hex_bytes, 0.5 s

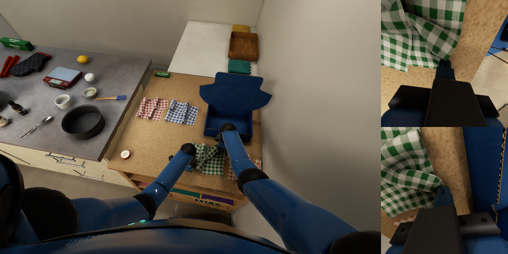R 187 908 474, 2 99 14, 32 -13 94, 2. L -9 931 343, 0 100 0, -21 0 -98, 1. Base. Head 7 56. Camera 944, 0 83 56, 100 0 0

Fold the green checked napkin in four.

8048017FB800800800B29800800800800800800FE8800800800800800
